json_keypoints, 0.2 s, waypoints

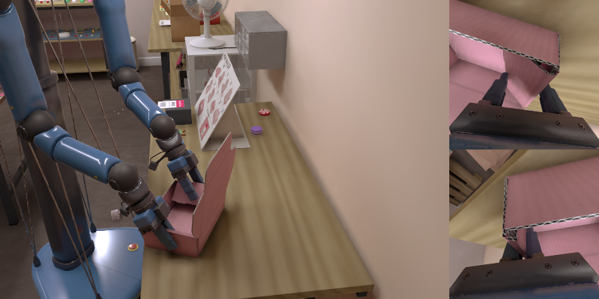R 563 -238 796, 54 6 -84, -12 99 0, 13. L 528 -30 818, 53 -9 -84, -12 98 -18, 61. Base. Camera 1057 -952 1569, -37 79 -50, 91 42 -1
{"right": {"points": [497.6, -245.3, 896.0, 564.9, -254.1, 795.7, 561.1, -221.8, 795.6]}, "left": {"points": [463.8, -19.7, 918.8, 523.0, 9.1, 810.7, 533.0, -69.5, 825.2]}, "base": [0.0, 0.0, 0.000]}

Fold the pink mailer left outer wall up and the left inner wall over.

{"right": {"points": [498.6, -245.2, 893.3, 564.2, -248.0, 792.3, 561.8, -227.8, 792.3]}, "left": {"points": [464.5, -18.6, 918.0, 523.5, 10.3, 809.9, 533.5, -68.1, 824.2]}, "base": [-0.1, -0.1, 0.000]}
